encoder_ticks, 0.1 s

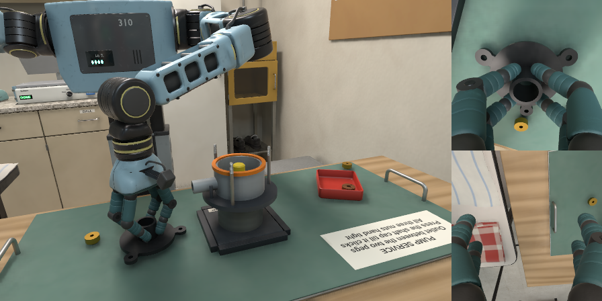R joints 112 54 -102 103 -77 93 138, 471 -235 243, 0 0 -100, 0 100 0, 112, tips 19 -66 131, 19 66 131, -19 66 131, -19 -66 131. L joints 85 20 -105 78 -92 73 6, 514 72 37, 0 0 -100, 60 -80 0, 10, tips 19 12 130, 19 -14 131, -19 -15 131, -19 14 130. Torso joints 742. Base. Camera 966 146 322, -93 15 -33, 17 98 -4
3317,2660,891,3217,1177,3105,3618,112,19,-66,131,19,66,131,-19,66,131,-19,-66,131,3014,2279,856,2937,1003,2875,2115,10,19,12,130,19,-14,131,-19,-15,131,-19,14,130,742,0,0,2048

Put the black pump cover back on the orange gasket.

3317,2660,891,3218,1177,3105,3619,112,19,-66,131,19,66,131,-19,66,131,-19,-66,131,3053,2302,875,2976,1025,2913,2122,0,19,2,127,19,1,124,-19,1,124,-19,0,124,742,0,0,2048
